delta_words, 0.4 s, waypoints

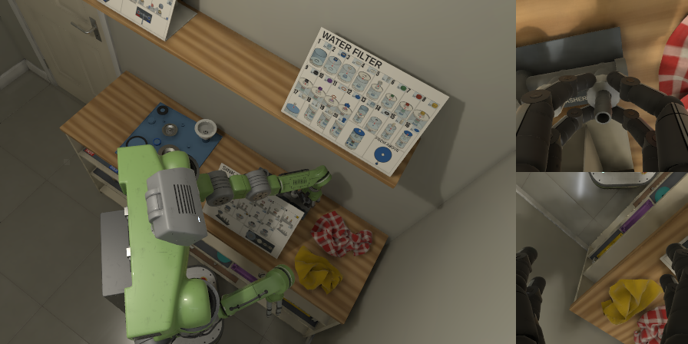R 220 1518 280, 0 100 0, -20 0 98, 126, tips 18 -74 147, 18 74 147, -18 74 147, -18 -74 147. L 430 1679 748, -1 100 0, 70 1 -71, 10, tips 21 12 145, 18 -14 146, -18 -9 145, -18 13 145. Base. Camera 1775, 10 88 46, 99 -12 0

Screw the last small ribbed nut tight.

R right 0i500500500m500500500 L right 2 up 2 cw 18 close 10t497482491i500530484m500524487r500474486 B500500500
